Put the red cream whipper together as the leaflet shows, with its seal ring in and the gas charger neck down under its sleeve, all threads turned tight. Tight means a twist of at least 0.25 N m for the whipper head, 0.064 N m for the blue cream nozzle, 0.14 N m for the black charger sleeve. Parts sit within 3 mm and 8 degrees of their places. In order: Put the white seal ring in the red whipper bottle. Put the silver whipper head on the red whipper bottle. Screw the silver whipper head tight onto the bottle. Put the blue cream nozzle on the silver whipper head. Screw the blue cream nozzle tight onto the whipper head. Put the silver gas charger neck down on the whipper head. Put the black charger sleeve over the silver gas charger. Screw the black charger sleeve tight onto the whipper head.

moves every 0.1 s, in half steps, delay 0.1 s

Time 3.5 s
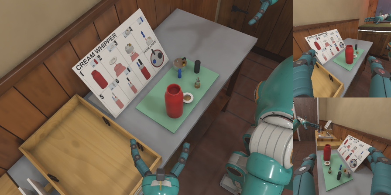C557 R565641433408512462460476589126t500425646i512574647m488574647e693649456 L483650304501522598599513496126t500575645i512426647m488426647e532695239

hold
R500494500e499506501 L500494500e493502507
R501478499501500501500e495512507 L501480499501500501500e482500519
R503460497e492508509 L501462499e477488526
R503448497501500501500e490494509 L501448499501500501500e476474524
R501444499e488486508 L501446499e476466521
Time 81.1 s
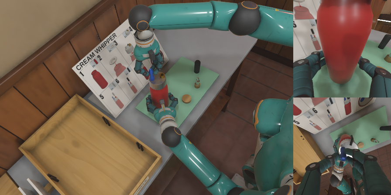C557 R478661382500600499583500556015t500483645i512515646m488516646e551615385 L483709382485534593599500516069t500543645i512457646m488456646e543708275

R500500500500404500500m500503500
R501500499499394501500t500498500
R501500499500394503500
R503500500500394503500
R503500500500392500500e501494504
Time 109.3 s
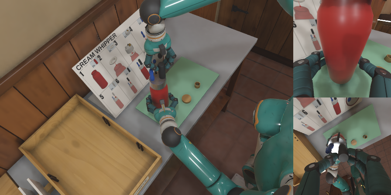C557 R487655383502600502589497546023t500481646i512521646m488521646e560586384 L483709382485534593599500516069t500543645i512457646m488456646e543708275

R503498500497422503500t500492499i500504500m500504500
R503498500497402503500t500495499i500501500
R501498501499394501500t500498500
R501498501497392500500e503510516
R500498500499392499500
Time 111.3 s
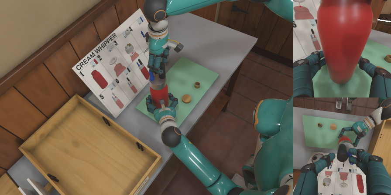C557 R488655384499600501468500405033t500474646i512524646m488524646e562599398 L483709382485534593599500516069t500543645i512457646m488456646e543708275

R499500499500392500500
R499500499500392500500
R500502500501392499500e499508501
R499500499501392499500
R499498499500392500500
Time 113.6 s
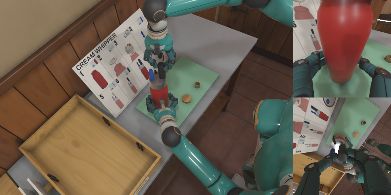C557 R488655384499600500599501485018t500482646i512518646m488517647e561603399 L483709382485534593599500516069t500543645i512457646m488456646e543708275

R500500500500552500500t500513495i500491497m500491497e500492494
R501500501500580500500
R501500501500602500500t500514495i500490497m500490497
R501502501500612500500e501490499
R501500499500614500500t500515494i500489496m500490496
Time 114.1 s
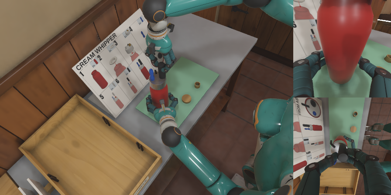C557 R488655384499600501568501427017t500483645i512518646m488517646e561601398 L483709382485534593599501516069t500543645i512457646m488456646e543708275

R503500500500612500500t500516493i500488495m500488495
R503500500499614501500t500517492i500487495m500487495e501486499
R500500500499614501500m500488496
R501500499500612500500t500517493
R501500499500614500500e500488494
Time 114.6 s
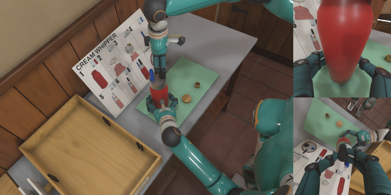C557 R488655385499600500471500404017t500483645i512517646m488516646e562599397 L483709382485534593599501516069t500543645i512457646m488456646e543708275

R501500499500614500500
R501500499500614500500
R501500499500614500500e502486493
R500500497499612501500
R500500497499614501500e502484493
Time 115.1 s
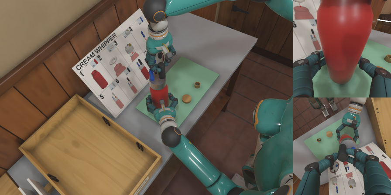C557 R488655384500600501402500478017t500483645i512517646m488517646e562595396 L483709382485534593599500516069t500543645i512457646m488456646e543708275

R500500500500614500500
R499500499500614500500
R499500499500614500500e499486490
R499502499500614500500
R499502499500614500500e501482486
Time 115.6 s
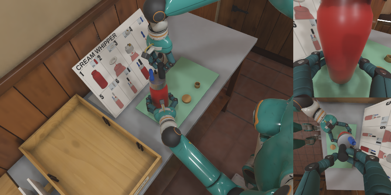C557 R488655384500600500432499574017t500483645i512517646m488517646e562592393 L483709382485534593599500516069t500543645i512457646m488456646e543708275

R500500500501614501500
R499502501501614501500
R499502501500614500500
R499502501500614500500e498486483
R499502501500610500500
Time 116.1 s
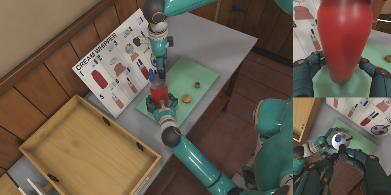C557 R488655384499600500531500595017t500483645i512517646m488516646e562588390 L483709382485534593599500516069t500543645i512457646m488456646e543708275

R500502503500596500500
R500502503500576500500
R501500501500544500500e500490492
hold
hold
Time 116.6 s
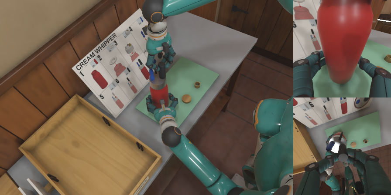C557 R488655384499600500583500556017t500483645i512517646m488516646e561586387 L483709382485534593599501516069t500543645i512457646m488456646e543708275

hold
R500502500500504500500t500513495i500490497m500491497
R500502500500510500500t500504499i500496499m500497499
Rt500499500i500501500m500501500
R500502500500498500500t500498500i500502500m500502500
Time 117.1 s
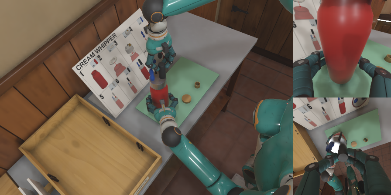C557 R488655384499600500585500552019t500481646i512518646m488517646e562586387 L483709382485534593599501516069t500543645i512457646m488456646e543708275

R500502500500476500500t500498500i500504500m500503500
R500500500500448500500t500497500i500505500m500504500
R500500500500418500500t500494500i500505500m500506500
R500500500500398500500e502510511
R500500500500388500500t500497500
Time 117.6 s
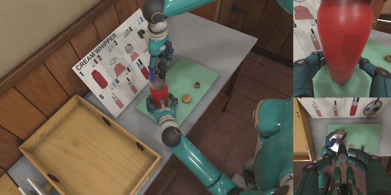C557 R488656384499600500545500590031t500475646i512524646m488523646e562588390 L483709382485534593599500516069t500543645i512457646m488456646e543708275

R501498499500384500500
R501500499500384500500e501512513
R501500501500386500500
R501500501500386500500
R500500500500386500500e501512510
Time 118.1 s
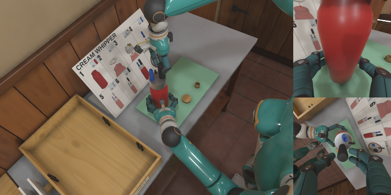C557 R488655384499600500443499582033t500474646i512524646m488524646e562592394 L483709382485534593599500516069t500543645i512457646m488456646e543708275

R500500500501384499500
R500500500501384499500
R501502501499384499500e500514508
R501500501499384499500
R499500501500386500500
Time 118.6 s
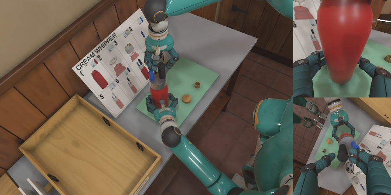C557 R488655384499600500401499489033t500474646i512524646m488524646e562595396 L483709382485534593599500516069t500543645i512457646m488456646e543708275

R499502501500386500500e498512504
R499500501500384500500
R499500499500386500500
R499502499501386499500e497512503
R497500500501384499500
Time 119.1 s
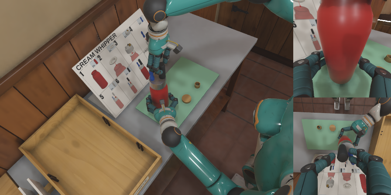C557 R488656384499600500462500408033t500474646i512524646m488524646e562599397 L483709382485534593599500516069t500543645i512457646m488456646e543708275

R500500500500386500500
R500500500500384500500e501508504
R499498501500386500500
R499498499500386500500
R499502499500386500500e499508501
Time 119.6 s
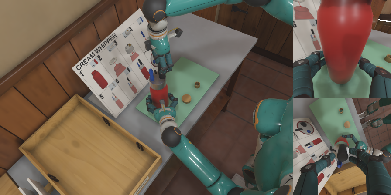C557 R488655384499600500562500421033t500474646i512524646m488524646e561602398 L483709382485534593599500516069t500543645i512457646m488456646e543708275

R499500499500388500500
R499498499500404500500
R500502500500424500500
R500502500501456501500
R500500500
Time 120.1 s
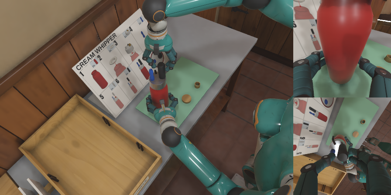C557 R488656384499600500599501487033t500474646i512524646m488524646e561604398 L483709382485534593599500516069t500543645i512457646m488456646e543708275

R500498500500498500500
hold
hold
Rt500505500i500496500m500496500
Rm500495500
Rt500506500i500496500
